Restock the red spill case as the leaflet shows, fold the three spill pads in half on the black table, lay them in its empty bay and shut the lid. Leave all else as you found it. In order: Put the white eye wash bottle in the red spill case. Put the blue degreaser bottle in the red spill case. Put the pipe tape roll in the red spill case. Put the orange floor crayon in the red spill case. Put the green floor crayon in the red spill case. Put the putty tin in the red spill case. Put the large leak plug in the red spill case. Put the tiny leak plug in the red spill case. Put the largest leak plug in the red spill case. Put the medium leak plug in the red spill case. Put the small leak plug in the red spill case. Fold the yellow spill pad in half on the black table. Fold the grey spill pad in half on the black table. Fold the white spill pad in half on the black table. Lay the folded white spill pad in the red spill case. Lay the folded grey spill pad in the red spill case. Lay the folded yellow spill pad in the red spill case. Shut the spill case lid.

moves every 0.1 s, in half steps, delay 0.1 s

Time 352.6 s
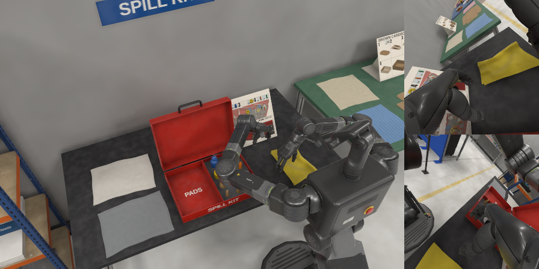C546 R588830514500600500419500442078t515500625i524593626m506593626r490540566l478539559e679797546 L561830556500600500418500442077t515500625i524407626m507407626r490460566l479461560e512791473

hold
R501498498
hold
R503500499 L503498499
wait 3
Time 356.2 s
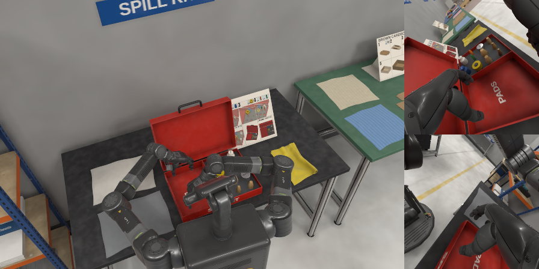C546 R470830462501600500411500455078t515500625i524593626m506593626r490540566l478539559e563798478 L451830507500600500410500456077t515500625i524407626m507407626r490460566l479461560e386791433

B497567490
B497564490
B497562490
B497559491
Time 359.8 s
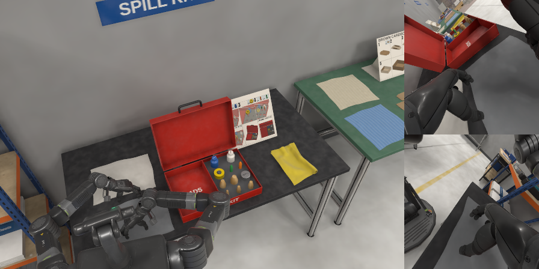C546 R402860441501600500407500462078t515500625i524593626m506593626r490540566l478539559e500812444 L387860488500600500407500463077t515500625i524407626m507407626r490460566l479461560e322805416

R498538499 L499538497
R498528499 L499528497
R501520498502500501500 L499518497
R499510497 L501510498
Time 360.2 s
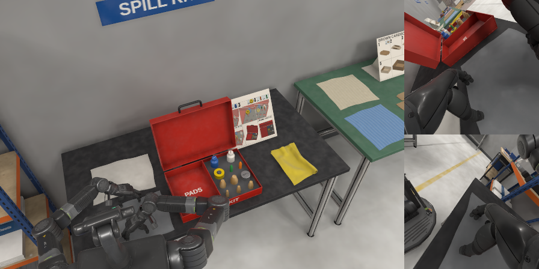C546 R402866441500600500407500462078t515500625i524593626m506593626r490540566l478539559e500815443 L386866487500600500407500463077t515500625i524407626m507407626r490460566l479461560e324808415

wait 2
R501498498
hold
R501500498 L501500498
R501502498 L501502498
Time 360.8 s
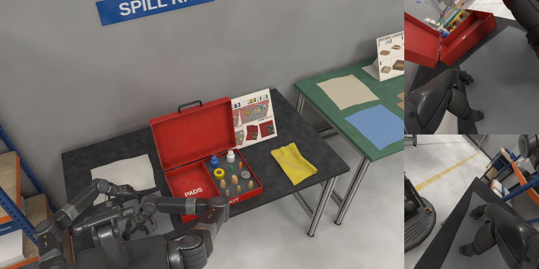C546 R402867441500600500407500462078t515500625i524593626m506593626r490540566l478539559e500816442 L386867488500600500407500463077t515500625i524407626m507407626r490460566l479461560e324809415

R501506498 L501504498
R501506498 L501504498
R501506498 L501504498
R501508498t500504501m500498500 L501506498
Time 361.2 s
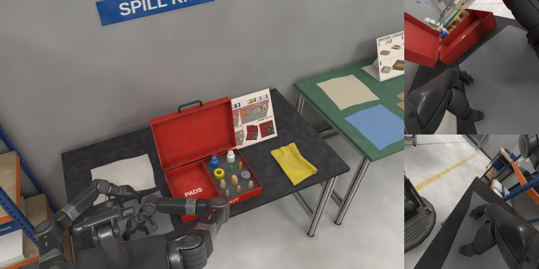C546 R402868441500600500407500462078t515499625i524593626m506593626r490540566l478539559e500816442 L386868488500600500407500463077t515500625i524407626m507408626r490460566l479461560e324809415

Rt500510501i500497500m500495500r500500498l500500498 L499506497m499499500
Rt501516500i499494500m500493499r500500497l501500497 L499506497
Rt501517500m500492499
Rt501514500r500500497l501501497 Lm500498500
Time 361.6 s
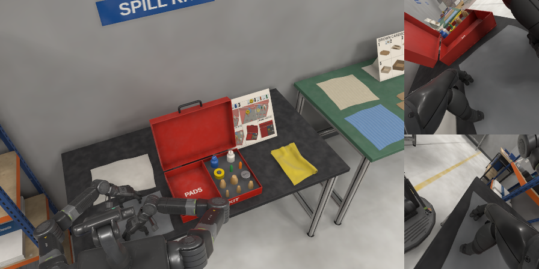C546 R402868441500600500407500463067t515507625i523592626m506585625r490540563l479539557e500816442 L387868488501600500407501463077t515500624i524407626m506408625r490460566l479461560e324809415

Rt501509500i500493500m500497500r500500497
Rt500505499i500494500l501501498
Rt500503499i500495500r500500497l500500498
Rr500501498l500501498
Ri500495500l500500499
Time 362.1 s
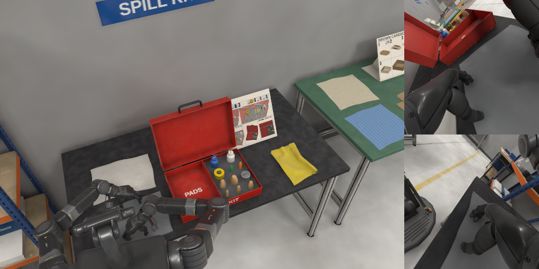C546 R402868441499600500407500463064t515507624i524590625m506583625r490541559l479541553e499816442 L386868488501600500407501463077t515500624i524407626m507407625r490460566l479461560e324809415

Rt500505500i500494500m500499500r500501501l500500501 Lt500498500i500502500m499502501
Rt501511500i500491500m500496500 Lt500496500i500504500m500505501
Rt501517499i499488500m500493499r500501500
Rt501519499i499487500m500492499r500501498l500501498 Lt500495500i500504500m500505500
Rt501518498i499487500m500493499 Lt500495500i500504500m500505500
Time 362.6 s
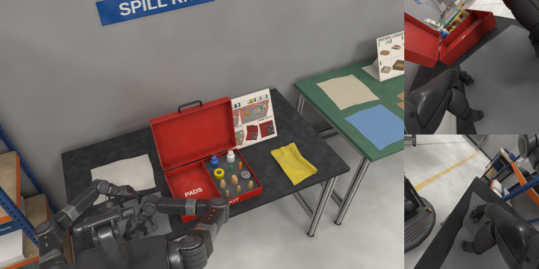C546 R402868441500600500407500463050t515517624i523585625m506577624r490542559l478540554e499816442 L387868488501600501407501463072t515498624i524411626m507409625r490460566l479461560e325809415

Rt501515498i500487499m500493499r500501497 Lt500495500i500504500
Rt501511498i500486499m500493499l500501498 L497506497t500495500i500504500m499500500
Rt501509499i500486499m500493500 Lt500495500i500504500
Rt501507499i499486499m500494500 Lt500495500i500504500
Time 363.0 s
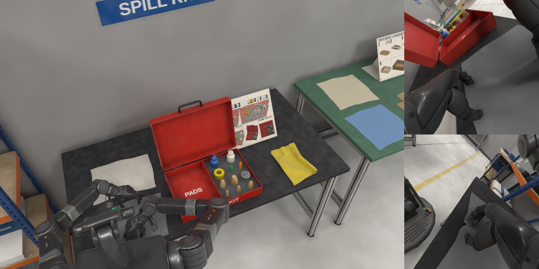C546 R401868441499600500407499463025t516533622i524577625m506568623r490542556l478542551e499816442 L386868488501600500407501463068t515495624i524416626m507408625r490460566l479461560e324809415

Rt500506499i499487499m500495500r499501499 Lt500495500i500504500
R506508500t500505498i499487498m500495499 Lt500494500i500505500m500501500
Rt500505498i499488498m500495499
Rt500504499i499489498 Li500505499
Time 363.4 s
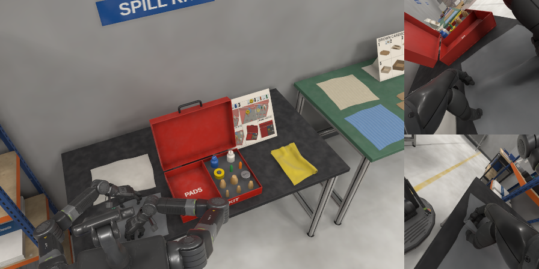C546 R401868440499600500407499463013t516538620i523571625m506562623r490543556l478542551e499816442 L386868487501600500407501463065t515493624i524418626m507407625r490460566l479461560e324809415

Ri499490499m500497500 Lt500494500
Rt500502500i499490499m500497500 Li500505500
R507508503t500502500 L501506498i500505500
Rt500503500i500490498m500497500
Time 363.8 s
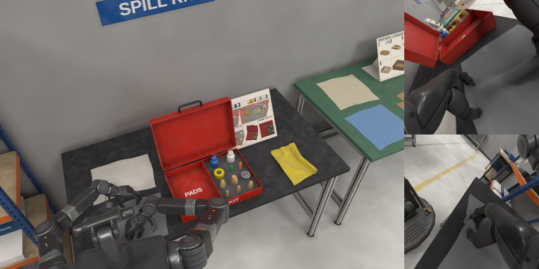C546 R401868440499600500407499463008t516541620i523568625m506559623r490543556l478542551e499816442 L386868487501600500407501463061t514491624i524422625m507407625r490460566l479461560e324809415

Rt500504500i500489498m500497500 Lt501494500i500505500
R507508503t500504499 Li500505500
Rt500505499i499489498m500496499
Rm500495499 Li500505500
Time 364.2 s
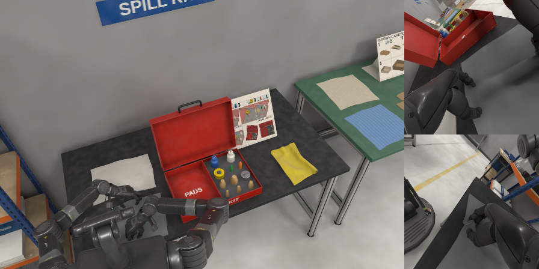C546 R401868441499600500407499463003t516542621i524563625m507558624r490543556l478542551e499816442 L387868488501600500407501463057t515489624i524426626m507408625r490460566l479461560e325809415

Rt500505498 Lt500495500i500505500
Rt500506498i499491498m499494498 Lt500495500i499506500
Lt500495500
R506508500t500507498 Lt500495500i499502499
Ri498492498m500494498
Lt500496500
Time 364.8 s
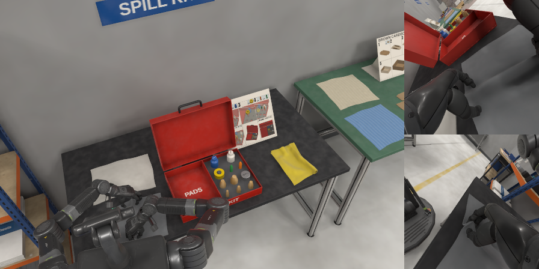C546 R401868441499600500407499463002t516542622i524561625m506557624r490543556l478542551e499816442 L387868488501600500407501462053t515486624i524427625m507408625r490460566l479461560e325809415

Ri499491498 Lt500495500i500501500
Rt501508497 Li500499500
Ri499491497m500494497
R508508501t500509497m499493497
hold
Lt501494500i500502500m500504501l500500499
Lt501488498i500506499m500507500r500500497l500500498
Lt501482497i499508499m500510500l501500497
L499506497t501483497i499508499m499510500r500500497
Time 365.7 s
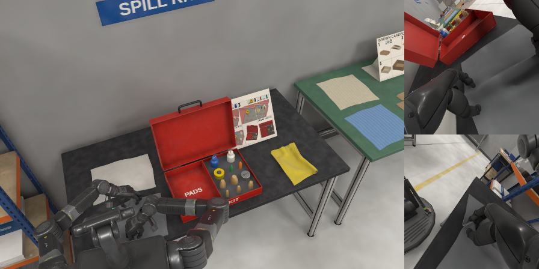C546 R401868441499600500407499463002t516542622i524560625m506557624r490543556l478542551e499816442 L386868488500600500407501463046t515481624i524429625m507409625r490460564l479461558e325809415

L499504497t501487498i499507499m499510500r500500497l501499497
Lt501492498i500507499m500511499r500500497
L496506499t500494499i500506499m500511499l500500498
Lt500495499i500505499m500510499r500500497l500500498
